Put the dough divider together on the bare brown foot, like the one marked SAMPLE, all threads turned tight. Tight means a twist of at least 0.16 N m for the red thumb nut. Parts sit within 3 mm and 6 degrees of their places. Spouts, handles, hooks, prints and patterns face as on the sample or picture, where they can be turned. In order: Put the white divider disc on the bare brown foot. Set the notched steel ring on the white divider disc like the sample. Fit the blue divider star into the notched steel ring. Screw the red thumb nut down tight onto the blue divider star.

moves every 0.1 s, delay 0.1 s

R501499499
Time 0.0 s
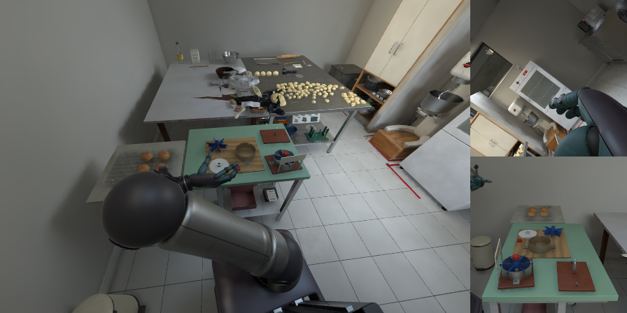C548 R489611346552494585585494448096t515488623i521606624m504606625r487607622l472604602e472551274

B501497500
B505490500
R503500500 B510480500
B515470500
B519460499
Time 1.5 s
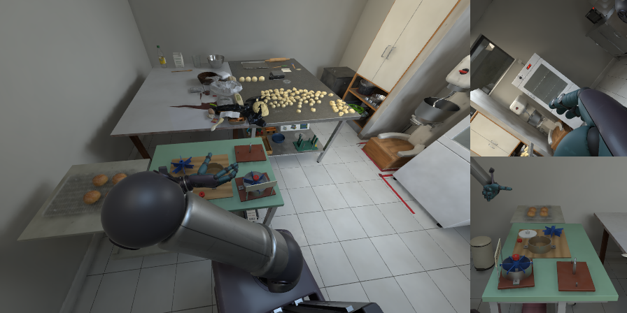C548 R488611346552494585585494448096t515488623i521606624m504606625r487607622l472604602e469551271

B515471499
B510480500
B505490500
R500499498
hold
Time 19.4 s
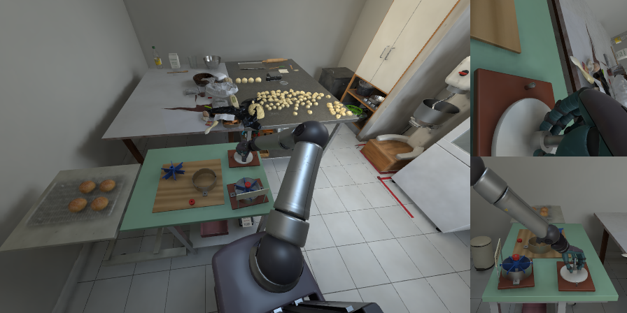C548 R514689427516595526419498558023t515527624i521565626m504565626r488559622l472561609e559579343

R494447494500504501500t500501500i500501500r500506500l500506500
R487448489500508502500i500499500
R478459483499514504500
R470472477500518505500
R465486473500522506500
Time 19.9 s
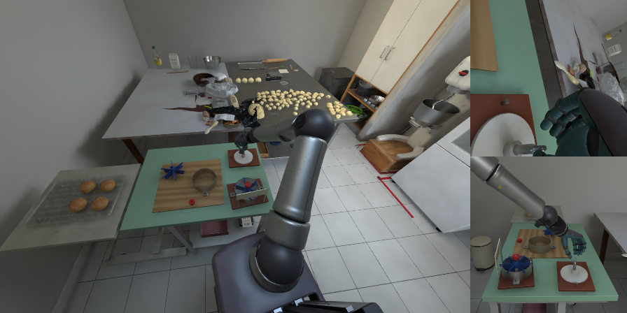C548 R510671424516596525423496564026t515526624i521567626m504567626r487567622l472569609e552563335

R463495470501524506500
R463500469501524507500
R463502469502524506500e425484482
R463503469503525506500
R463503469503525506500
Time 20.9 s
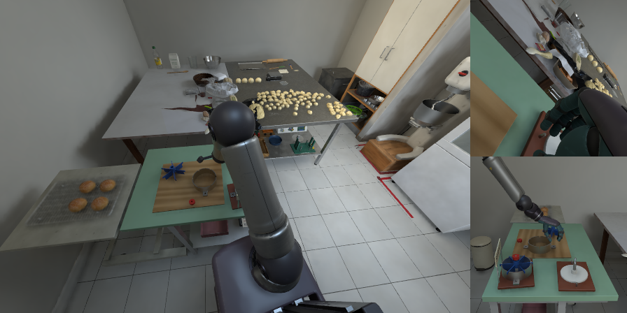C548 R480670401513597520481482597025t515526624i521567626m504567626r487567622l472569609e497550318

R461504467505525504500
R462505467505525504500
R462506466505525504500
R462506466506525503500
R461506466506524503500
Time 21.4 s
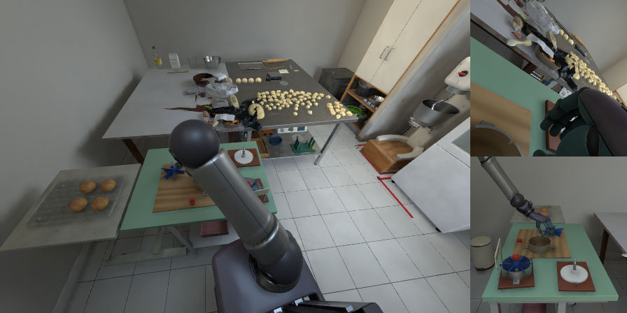C548 R464671388514596523516475595025t515527624i521567626m504567626r487567622l472569609e480554307

R461508466506524502500
R461509466506524502500
R463513468506523502500
R468516472505521501500
R477518479504515501500e474531495
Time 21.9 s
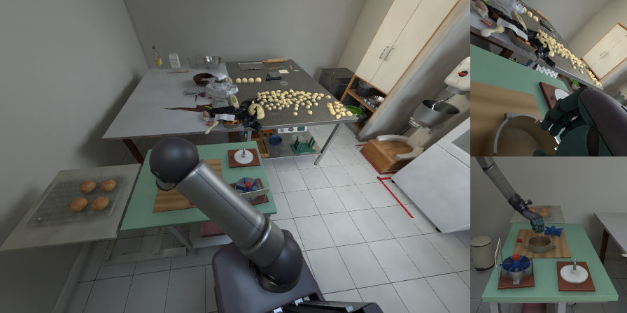C548 R449675375519595526547468582025t515527624i521567626m504567626r487567622l472569609e469564304

R486517487503509500500
R494511493
R498506497
R500501499
hold
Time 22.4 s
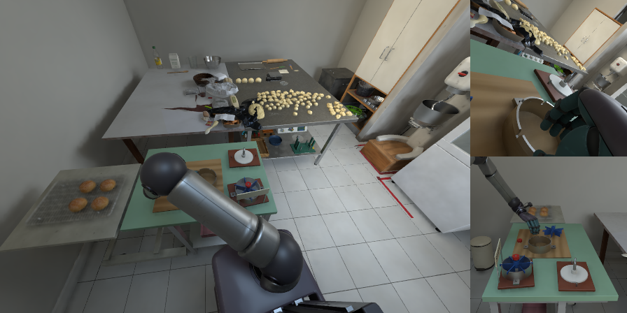C548 R442681370522594527558465573025t515527624i521567626m504567626r487567622l472569609e462572303

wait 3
R502499500
hold
hold
R502505499500501501500
R503511499t500504501i500494500m500494500r500494500l500495500
R503521499
R502526499t500505500i500494500m500494500r500494500l501495500
R502526499t500506500i500494500m500494500r500494500l501494500
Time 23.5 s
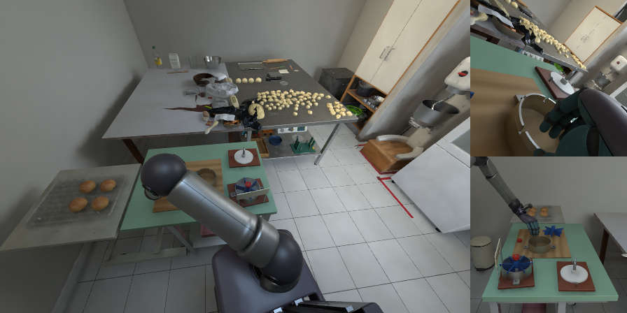C548 R443684370522594527559465573018t515529625i521563626m504563626r487563622l472565609e461574304

R501521499t500506500i500494500m500494500r500494500
Rt500505500i500493500m500494500r500494500l500495500
R501505499t500506499i500493499m500494499r500494499l500495500
Rt500502499i500497499m500499499r500494499l500499500
Rt500509497i499494497m500499499l500498500
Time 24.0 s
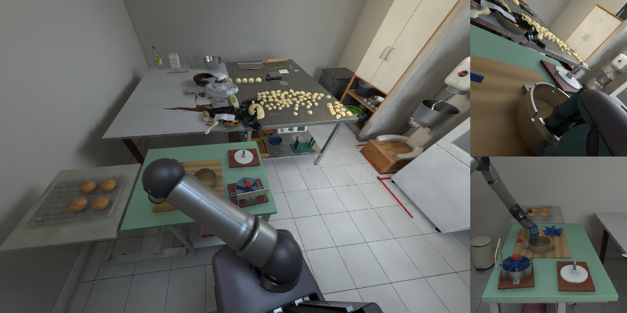C548 R443691370522594527559465573004t515535625i521556627m504554626r487554622l473559610e458580305

Rt501515495i499492497m500498499l500498499
Rt501518493i499490496m500497498
Rt501517494r501497499
Ri499489496m500498499
R502499499500500500500
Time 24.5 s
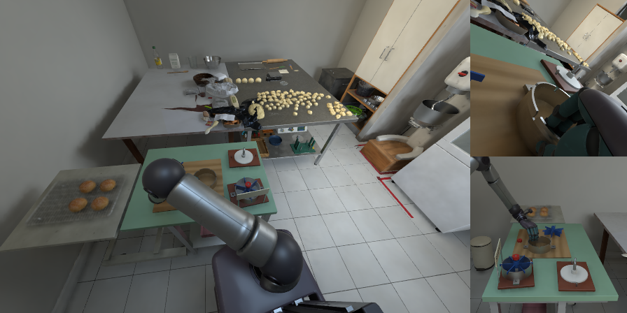C548 R443692370522594527559465573000t516538624i521555626m504552624r487551622l473559609e458580305

R501498499
R501495500
R501490500
R502479500
R504465501500499500500e511475493
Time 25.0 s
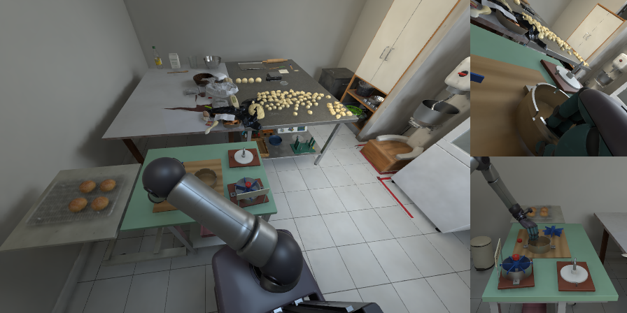C548 R443690370521594527559466573001t516538624i520555626m504551624r488551622l473558609e459579305

R510452504500496500500
R517443508501491499500
R527443513501486499500
R537450518501481499500
R545461521501478499500
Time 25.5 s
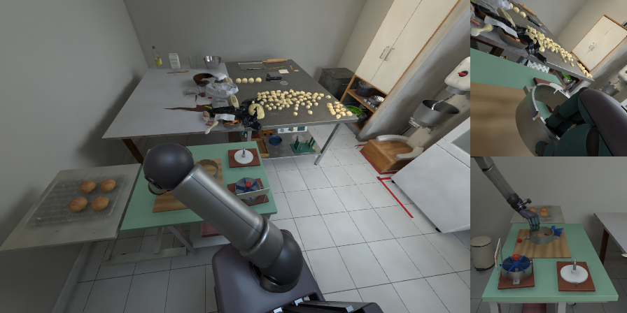C548 R448671373518594529551466579001t516537624i520555626m504551624r488550622l473558609e467564302

R548472522501476499500e534464490
R549482523501475500500
R549489523501474500500
R550494522500475500500t499516494l499499500
R549498520500476499500e533488519
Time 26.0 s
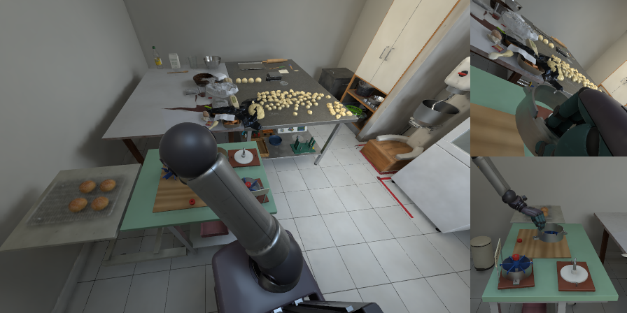C548 R466662384507594535521465591001t516537624i520555626m504551624r488550622l473558609e481549299

R547499520500477499500
R545500520500476499500
R545499521501476500500
R546499521501475500500
R546498523501474501500
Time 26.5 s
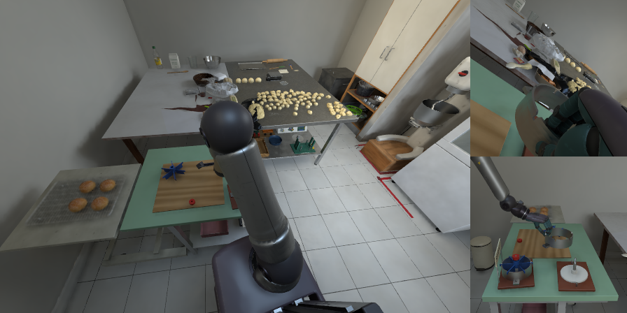C548 R484662392497594535491465593001t516537624i520555626m504551624r488550622l473559609e498545309

R547498523501474501500
R548497524501473501500
R549497525502473501500
R550497526502473501500
R550498526502474501500e565520518
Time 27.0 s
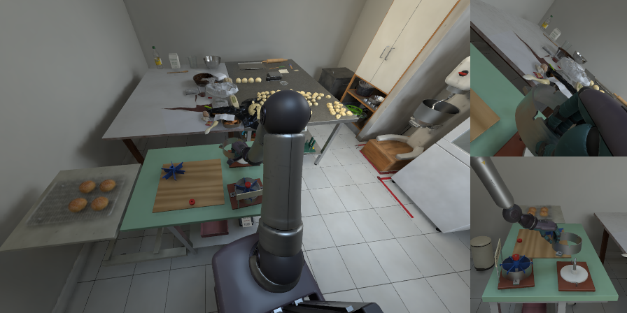C548 R502662402484594531458465584001t516537624i520555626m504551624r488550622l473559609e527546322

R549501525502475501500e552525519
R546510523501476500500
R540520519501479500500
R530531513500483500500t498515495m500499500r500497498l500497499
R521538508501489500500
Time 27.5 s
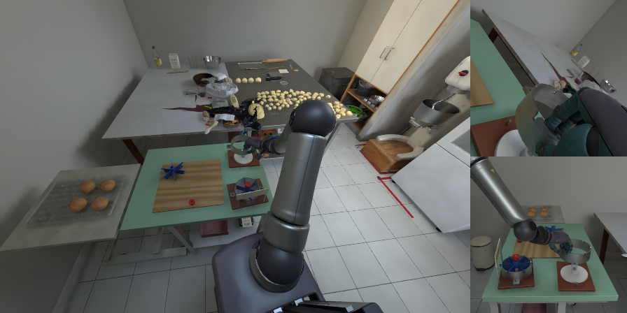C548 R520666412474593525434464566001t516537624i520555626m504551624r488550622l473559609e547556330

R511539503
R505536501501497501500
R502528499
R500519499
R500510499501500500500
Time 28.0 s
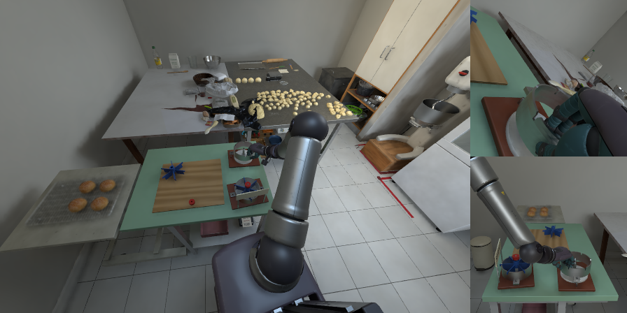C548 R524681413472593523429464560001t516537624i520555626m504551624r487550621l473557609e553569339

hold
hold
hold
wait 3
R499498499t498516494i500490496r500499499l499499500
hold
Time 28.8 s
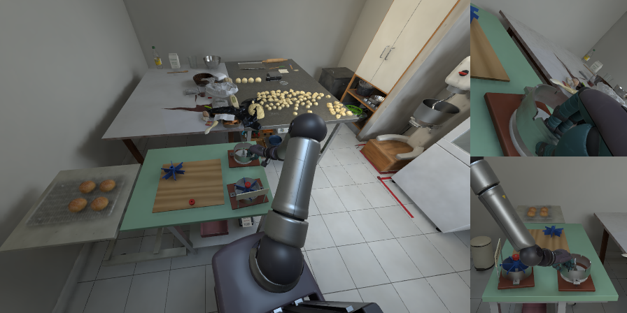C548 R524683413472593523429464560001t516537624i520555626m504551624r487550621l473557609e553571341

hold
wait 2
R500499499501499501500
hold
R499500499502498501500
R499500499502498500500
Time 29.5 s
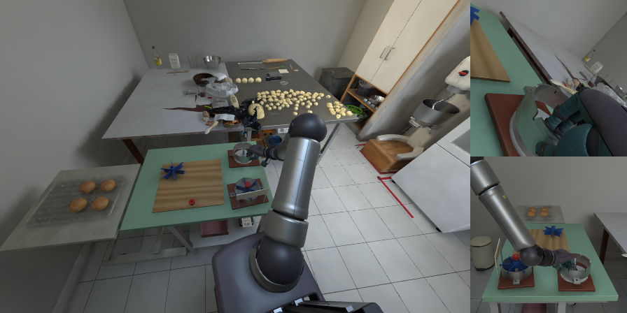C548 R523683413472593523429464560001t516537624i521555625m504551624r487551621l472558609e553571341

hold
hold
hold
R500502498
R500505498
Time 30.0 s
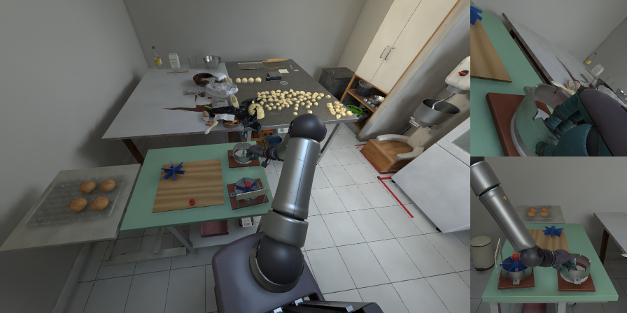C548 R523683414472593524427463558001t516537624i521555625m504551624r487551621l472558609e553572341

R500510499
R500513499501500501500
R500514499
R500511499t497515494i500491497m501499499l500498499
R500507499
